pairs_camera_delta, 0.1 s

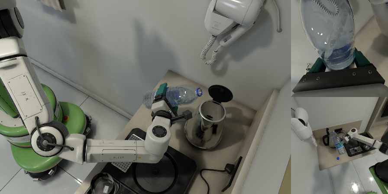R 90 -8 907, 23 -62 75, 54 72 43, 77. Camera 936, 0 -56 -83

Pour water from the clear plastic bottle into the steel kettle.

position x=+2 y=+3 z=-9 rotation rx=+3.0 ry=-7.9 rz=+3.6 grip=-10
